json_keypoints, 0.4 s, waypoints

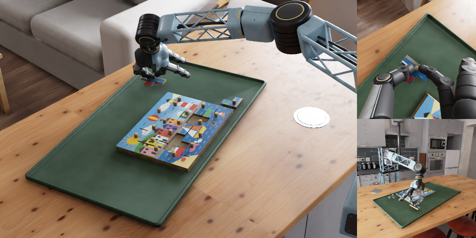R 972 -423 61, 24 -44 -87, -82 -56 6, 8, tips 0 -17 176, 30 115 165, 0 14 178, -30 118 163. Base. Camera 72 1161 1160, 37 -73 -58, -90 -44 -3
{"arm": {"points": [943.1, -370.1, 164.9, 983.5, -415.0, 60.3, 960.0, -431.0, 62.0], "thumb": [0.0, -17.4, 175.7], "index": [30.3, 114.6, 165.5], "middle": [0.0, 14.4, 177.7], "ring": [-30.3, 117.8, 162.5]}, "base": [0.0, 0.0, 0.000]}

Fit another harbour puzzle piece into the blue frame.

{"arm": {"points": [888.8, -331.6, 179.4, 937.3, -366.7, 74.9, 924.4, -382.0, 76.0], "thumb": [0.0, -16.6, 175.0], "index": [30.3, 119.5, 161.0], "middle": [0.0, 11.7, 176.7], "ring": [-30.3, 118.5, 162.2]}}
